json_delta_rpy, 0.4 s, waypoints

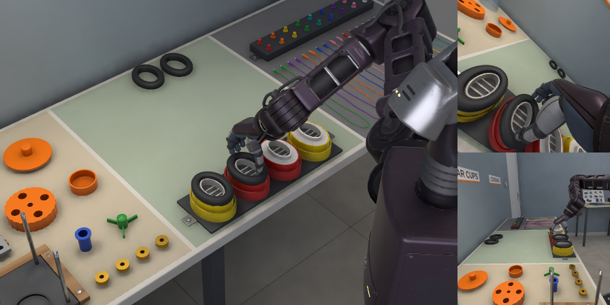R 324 -409 72, 0 0 -100, 71 -71 0, 64, tips 14 0 105, 18 77 105, 3 76 105, -11 78 102, -23 79 90. Base. Camera 259 663 1061, 7 -74 -67, -100 -9 -1

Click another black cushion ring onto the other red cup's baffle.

{"arm": {"position": {"x": -0.8, "y": -0.5, "z": 3.9}, "rotation": {"roll": -0.7, "pitch": -0.5, "yaw": 0.1}, "grip": 0.78, "thumb": {"thumb_x": -1.5, "thumb_y": 0.8, "thumb_z": 0.2}, "index": {"index_x": -1.0, "index_y": -0.1, "index_z": 1.0}, "middle": {"middle_x": 0.0, "middle_y": 1.1, "middle_z": 0.0}, "ring": {"ring_x": 0.0, "ring_y": -0.2, "ring_z": 0.0}, "little": {"little_x": 0.2, "little_y": -0.1, "little_z": 0.0}}, "base": {"forward": 0.1, "left": -0.1, "turn_left": 0.0}}
